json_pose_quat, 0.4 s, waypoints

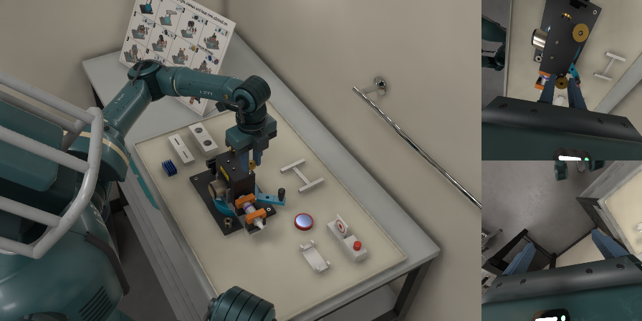R 371 -189 1167, 0 0 -100, 0 100 0, 110. L 376 380 1036, 0 0 -100, 79 61 1, 24. Base. Camera 376 -473 1935, -2 69 -72, 100 3 0
{"right": {"position": [0.371, -0.189, 1.167], "rotation": [0.000, 0.000, -1.000, 0.000], "gripper": 0.110}, "left": {"position": [0.376, 0.380, 1.036], "rotation": [0.000, 0.440, 0.898, 0.003], "gripper": 0.024}, "base": [0.000, 0.000, 0.000]}

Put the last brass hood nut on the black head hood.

{"right": {"position": [0.371, -0.189, 1.168]}, "left": {"position": [0.374, 0.381, 1.027], "rotation": [0.000, 0.437, 0.899, 0.004], "gripper": 0.000}}
